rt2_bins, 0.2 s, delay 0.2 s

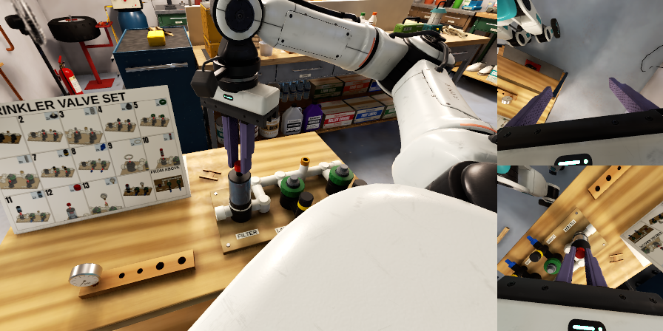R 359 -316 187, 0 1 -100, 100 10 0, 21. L 345 440 339, 0 0 -100, 0 100 0, 128. Base. Head -50 42. Camera 124 -64 489, 48 -57 -67, -77 -64 0

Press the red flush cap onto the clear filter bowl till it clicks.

0 128 128 125 128 128 128 255 128 128 128 128 128 128 0 128 128 128 128 128
